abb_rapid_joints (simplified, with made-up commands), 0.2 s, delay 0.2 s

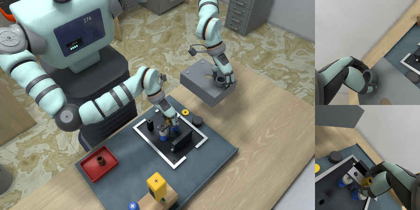R joints 67 12 -64 89 60 -113 116, 487 79 115, -2 -1 -100, 100 1 -2, 21, tips 12 22 104, 18 55 105, 4 56 105. L joints 78 79 -73 109 82 -69 76, 545 290 224, -3 0 -100, -100 0 3, 32, tips 12 -17 104, 17 -61 105, 3 -62 105. Torso joints 251. Base. Camera 864 -262 877, -49 37 -79, 66 75 -5
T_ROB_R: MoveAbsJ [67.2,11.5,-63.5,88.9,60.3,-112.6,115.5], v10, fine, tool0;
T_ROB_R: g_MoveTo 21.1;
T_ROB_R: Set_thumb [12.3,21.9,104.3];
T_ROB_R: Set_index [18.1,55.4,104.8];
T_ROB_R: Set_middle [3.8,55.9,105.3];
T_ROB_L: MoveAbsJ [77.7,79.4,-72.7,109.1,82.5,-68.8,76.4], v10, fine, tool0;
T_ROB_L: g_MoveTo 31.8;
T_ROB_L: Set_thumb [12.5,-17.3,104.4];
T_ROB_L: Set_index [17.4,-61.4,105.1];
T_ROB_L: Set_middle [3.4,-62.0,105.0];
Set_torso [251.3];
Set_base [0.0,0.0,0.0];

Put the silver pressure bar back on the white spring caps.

T_ROB_R: MoveAbsJ [66.5,11.3,-64.4,87.9,58.6,-110.8,114.9], v30, fine, tool0;
T_ROB_R: g_MoveTo 6.5;
T_ROB_R: Set_thumb [12.9,36.9,100.3];
T_ROB_R: Set_index [17.2,46.0,102.1];
T_ROB_R: Set_middle [3.3,50.0,103.3];
T_ROB_L: MoveAbsJ [77.8,79.4,-72.7,109.0,82.9,-69.0,76.2], v10, fine, tool0;
T_ROB_L: g_MoveTo 17.1;
T_ROB_L: Set_thumb [15.8,-47.3,93.3];
T_ROB_L: Set_index [16.8,-41.5,99.2];
T_ROB_L: Set_middle [3.3,-52.0,102.5];
Set_base [0.2,-0.1,0.0];
